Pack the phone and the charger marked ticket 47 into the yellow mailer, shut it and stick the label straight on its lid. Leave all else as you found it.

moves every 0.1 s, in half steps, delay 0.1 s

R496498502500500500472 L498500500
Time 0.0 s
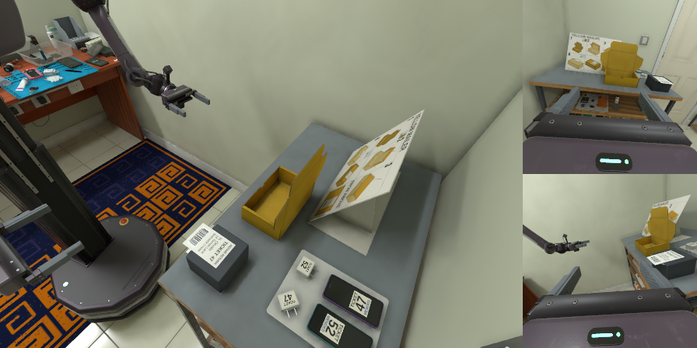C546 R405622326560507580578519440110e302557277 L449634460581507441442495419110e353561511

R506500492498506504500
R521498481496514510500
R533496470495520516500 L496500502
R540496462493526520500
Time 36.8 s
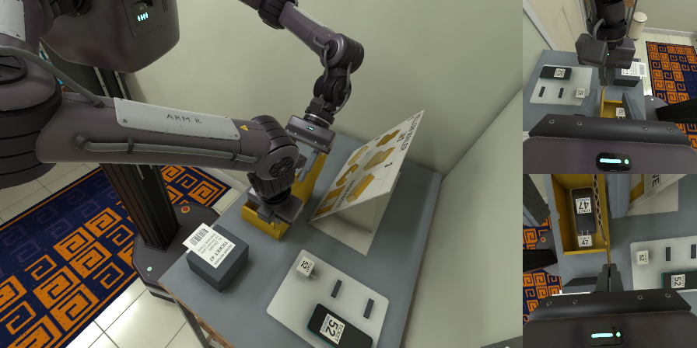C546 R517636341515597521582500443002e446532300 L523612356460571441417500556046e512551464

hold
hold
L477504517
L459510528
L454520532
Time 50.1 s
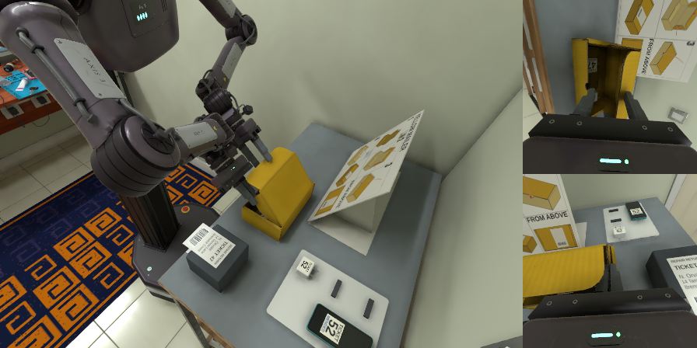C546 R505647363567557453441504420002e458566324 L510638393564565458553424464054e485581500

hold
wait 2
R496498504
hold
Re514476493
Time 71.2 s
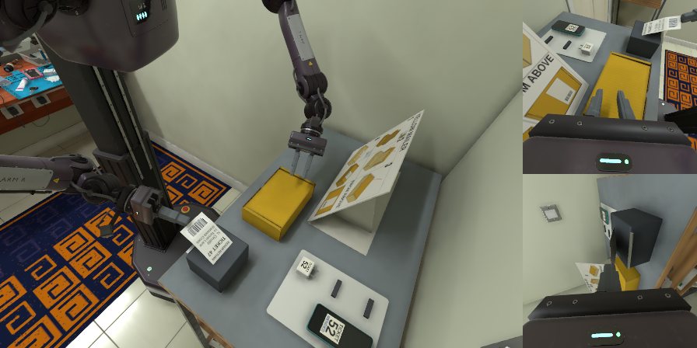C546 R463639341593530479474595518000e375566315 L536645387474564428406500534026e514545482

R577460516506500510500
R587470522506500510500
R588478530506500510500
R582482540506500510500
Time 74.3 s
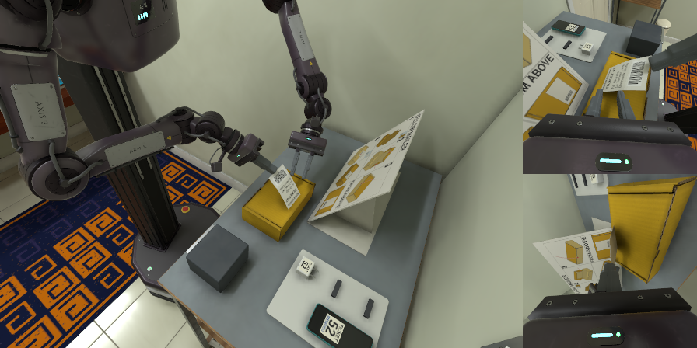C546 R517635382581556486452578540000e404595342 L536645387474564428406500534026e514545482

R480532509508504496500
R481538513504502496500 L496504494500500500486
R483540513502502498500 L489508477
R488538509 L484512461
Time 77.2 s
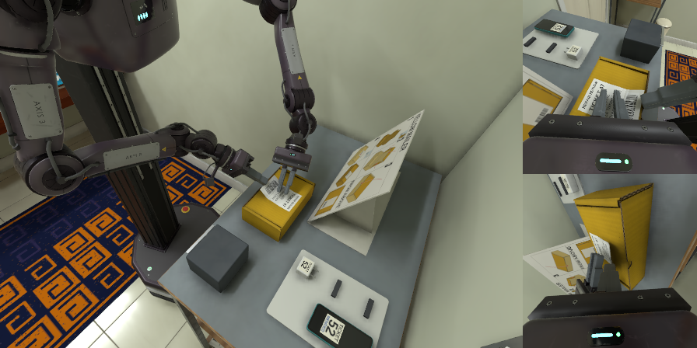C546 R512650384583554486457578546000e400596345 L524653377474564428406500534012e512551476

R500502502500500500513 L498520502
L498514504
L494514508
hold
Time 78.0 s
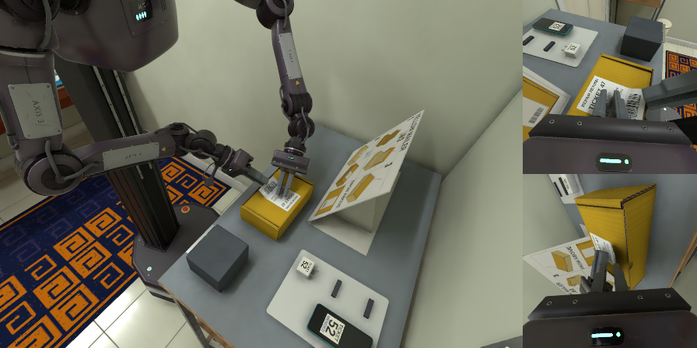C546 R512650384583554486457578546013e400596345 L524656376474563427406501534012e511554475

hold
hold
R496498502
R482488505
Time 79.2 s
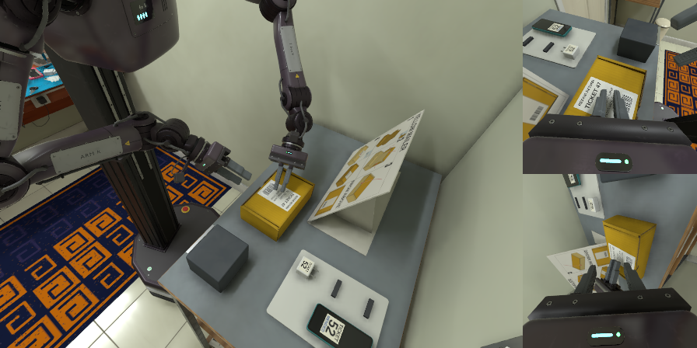C546 R495633370581557486452578539050e388584326 L520652379474564428406500534012e513550480

R477478473494498502500 L483528517
R489490489 L496532506
R498498498 L500526502
L498514502
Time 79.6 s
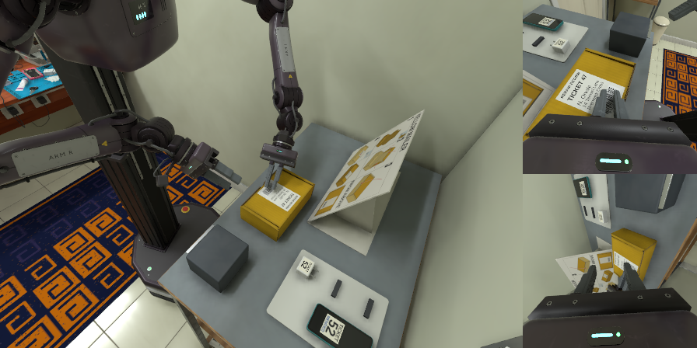C546 R490628362580558486449579535050e385576318 L515656383474564428406500534012e511553483

hold
hold
hold
hold
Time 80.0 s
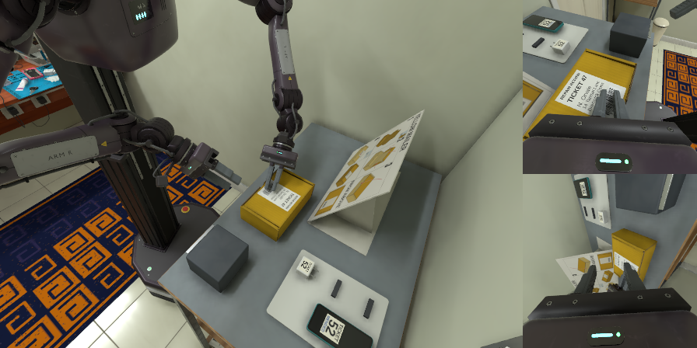C546 R490628362580558486449579535050e385576318 L515656382474563427406501534012e511554483

L498488508
L501464514504500500538
L513438525
L522432547
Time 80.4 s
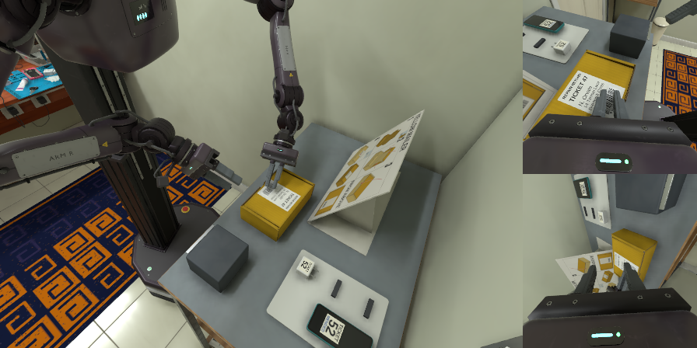C546 R490628362580558486449579535050e385576318 L516652383474564428406500534012e512550485

L529430559
L531432563
L529438561
L527446553e493476530
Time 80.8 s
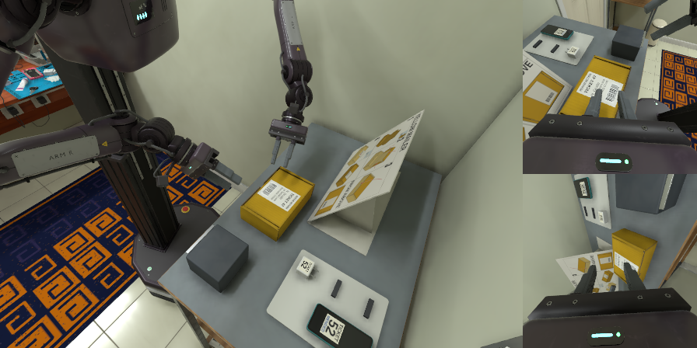C546 R490628362580558486449579535050e385576318 L522637394475565428406500534036e512538497

L522458539
L513472527
L505486516
hold
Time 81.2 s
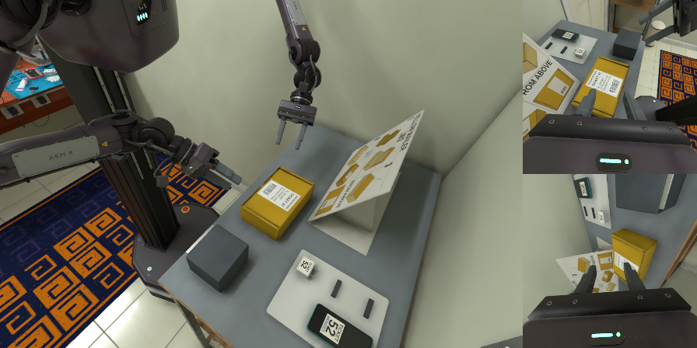C546 R490628362580558486449579535050e385576318 L527627402474564428406500534050e510532506

hold
hold
hold
hold
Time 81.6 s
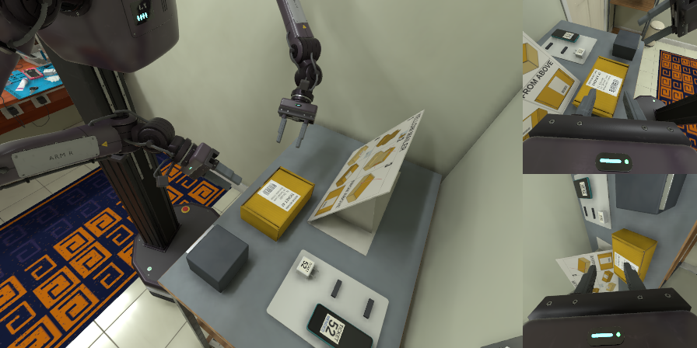C546 R490628362580558486449579535050e385576318 L527627403474564428406500534050e510532506

hold
hold
hold
hold
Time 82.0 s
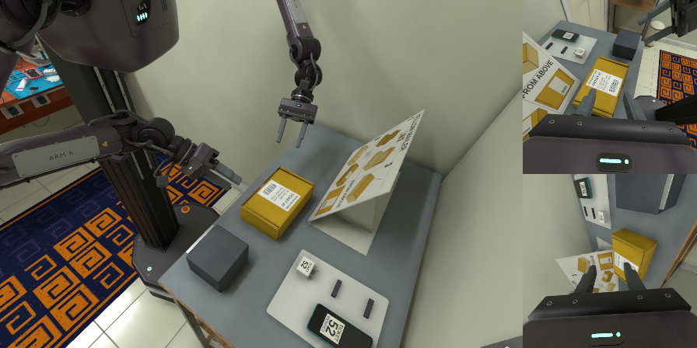C546 R490628362580558486449579535050e385576318 L527627403474564428406500534050e510532506

done
